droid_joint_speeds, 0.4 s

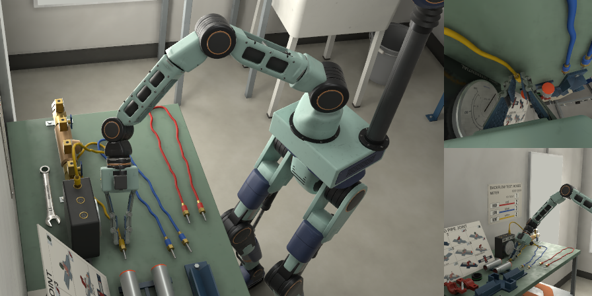R joints 35 60 17 83 43 45 59, 643 -57 873, 33 61 -72, -88 47 0, 15. Torso joints 393. Camera 1224 813 2307, -50 -49 -71, -78 61 13

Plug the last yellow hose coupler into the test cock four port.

[0.12, -0.28, 0.10, 0.34, 0.08, -0.11, -0.15, 1.00, 0.000]
